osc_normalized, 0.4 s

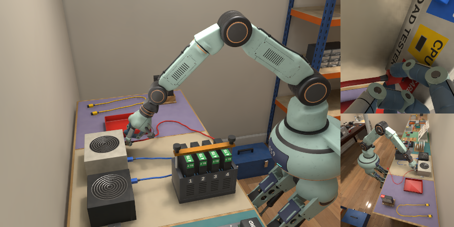R 649 -121 60, 51 -9 -86, 84 -14 52, 25, tips 0 29 102, 12 -9 139, -18 -4 144. Base. Camera 688 898 757, -18 -85 -49, -98 22 -2

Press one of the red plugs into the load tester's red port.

[0.001, 0.046, 0.001, 0.000, 0.000, 0.000, 0.86, 0.000, 0.000, 0.000, 0.000, 0.000, 0.000, 0.000, 0.000, 0.000, 0.000, 0.000, 0.000]
